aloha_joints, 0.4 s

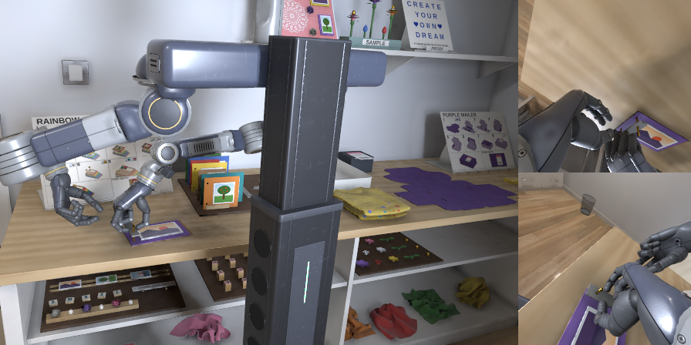R joints -10 60 -89 76 71 -49 -3, 299 225 26, -15 -3 -99, 3 100 -3, 9, tips 17 30 107, 18 63 108, 6 44 66, -10 41 58, -22 41 53. L joints 70 70 -95 77 95 -103 82, 360 305 73, -47 -79 -41, 9 -50 86, 11, tips 15 -34 125, 24 -60 126, 6 -60 125, -10 -40 66, -21 -39 60. Torso joints 582. Base. Camera -763 532 556, 79 -53 -30, -54 -84 6
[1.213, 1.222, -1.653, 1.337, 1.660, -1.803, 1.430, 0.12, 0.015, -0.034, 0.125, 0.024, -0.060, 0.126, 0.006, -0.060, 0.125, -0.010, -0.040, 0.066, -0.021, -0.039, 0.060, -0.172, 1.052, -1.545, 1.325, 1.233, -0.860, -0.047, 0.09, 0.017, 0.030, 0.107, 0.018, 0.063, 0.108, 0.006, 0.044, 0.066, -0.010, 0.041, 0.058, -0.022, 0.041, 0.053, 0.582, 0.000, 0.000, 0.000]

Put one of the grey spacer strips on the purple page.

[1.213, 1.222, -1.653, 1.337, 1.660, -1.803, 1.430, 0.12, 0.014, -0.034, 0.124, 0.024, -0.060, 0.125, 0.006, -0.060, 0.125, -0.010, -0.040, 0.066, -0.021, -0.039, 0.060, -0.174, 1.053, -1.543, 1.326, 1.231, -0.861, -0.044, 0.12, 0.017, 0.027, 0.107, 0.018, 0.065, 0.108, 0.006, 0.044, 0.066, -0.010, 0.042, 0.058, -0.021, 0.040, 0.053, 0.582, 0.000, 0.000, 0.000]
